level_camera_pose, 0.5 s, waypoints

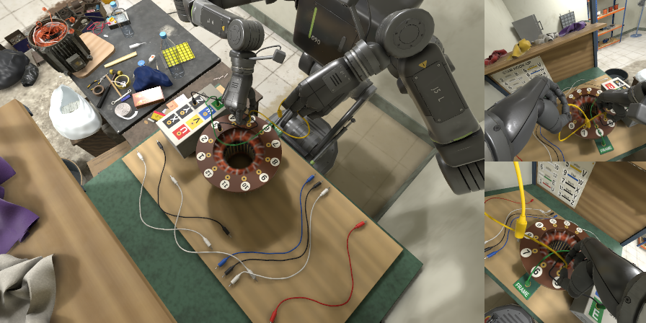R 4 632 387, 25 96 -13, -53 2 -85, 1, tips 18 34 107, 19 55 109, 7 45 63, -10 42 56, -22 41 51. L 96 454 313, -37 91 16, 73 18 66, 0, tips 18 -39 107, 19 -51 108, 7 -45 63, -10 -43 56, -22 -42 51. Base. Camera 832, -2 93 37, 100 2 0
R501658347525596487447502415001t500500500i500500500m500500500r500500500l500500500 L524614328463591516573518566000t500500500i500500500m500500500r500500500l500500500 B500500500

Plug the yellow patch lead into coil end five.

R501662347527596488447504415001t502518489i504483489 Lt502482488i503515488m500500501r499500500
